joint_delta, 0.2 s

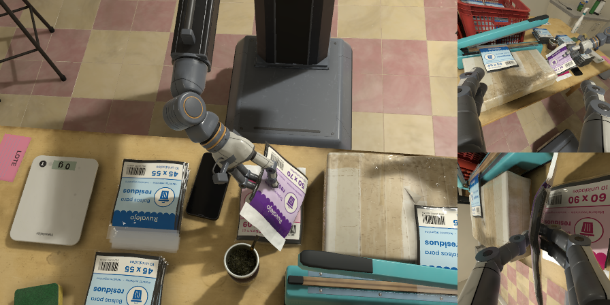R joints 1 80 179 47 -68 78, 706 -10 916, 26 68 -68, 6 -72 -69, 0, tips 0 -7 144, 12 7 146, -12 9 146. L joints 53 94 32 65 -92 17, 498 398 1110, 72 -54 -43, -50 -84 21, 126, tips 0 75 145, 12 -74 147, -12 -74 147. Torso joints 676. Camera 1133 41 1900, -44 -13 -89, -12 99 -9

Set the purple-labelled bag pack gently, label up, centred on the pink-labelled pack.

R494493502435515496501t500506497i500495498m500493497
